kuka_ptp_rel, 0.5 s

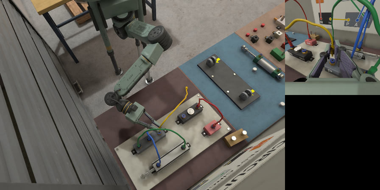R joints -25 117 106 101 141 100 -112, 890 -50 123, 79 60 -15, 60 -80 0, 10. Torso joints 542. Base. Camera 1121 -121 960, -44 7 -90, 33 94 -9

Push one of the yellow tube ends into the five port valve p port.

GRIP(0.0)
